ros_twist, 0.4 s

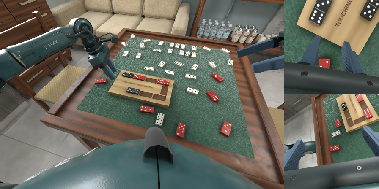R 390 -229 263, 6 85 -52, 92 -25 -29, 110. L 537 177 61, 2 -35 -93, -100 -5 0, 41. Base. Head 5 50. Camera 106 7 444, 64 6 -77, 9 -100 0

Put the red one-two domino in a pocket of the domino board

right_twist: {linear: {x: 0.000, y: 0.000, z: 0.000}, angular: {x: 0.00, y: 0.00, z: 0.00}}
right_gripper: {position: 0.110}
left_twist: {linear: {x: -0.002, y: 0.142, z: -0.047}, angular: {x: 0.02, y: 0.00, z: 0.21}}
left_gripper: {position: 0.041}
cmd_vel: {linear: {x: 0.000, y: 0.000}, angular: {z: 0.000}}
head: {pan: 0.00, tilt: 0.00}
